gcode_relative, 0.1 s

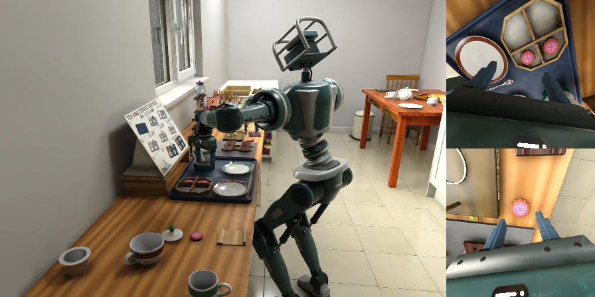R 598 -243 803, 0 0 -100, -51 -86 0, 57. L 240 419 871, 0 0 -100, 100 1 0, 90. Base. Camera -854 1266 1411, 71 -62 -33, -66 -75 -2

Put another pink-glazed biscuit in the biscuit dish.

T1 G91 G1 X0.8 Y-0.5 Z-7.5 A-0.2 B0.1 C0.0 S57.2
